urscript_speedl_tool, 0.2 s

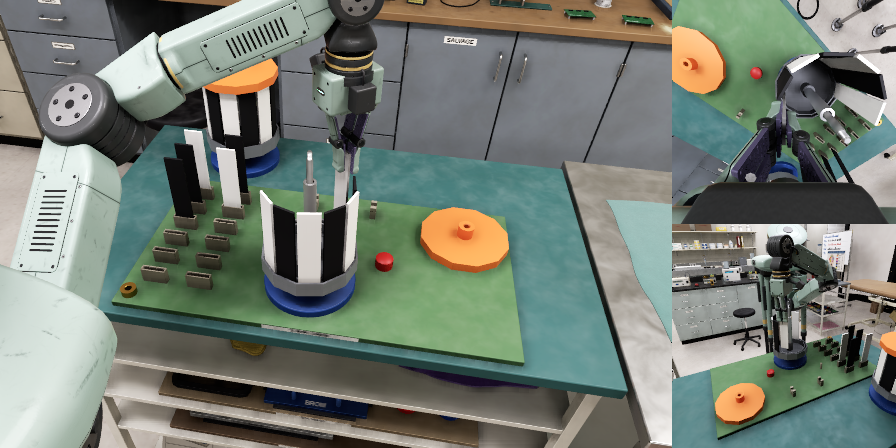R 24 441 665, -1 100 0, -85 -1 -53, 3. Base. Camera 693, 2 65 76, 100 -3 0

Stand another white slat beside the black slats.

speedl(in_tool([0.007, -0.004, -0.001, 0.00, 0.00, 0.00]), a=5)
rq_move(255)
set_base([0.000, 0.000, 0.00])
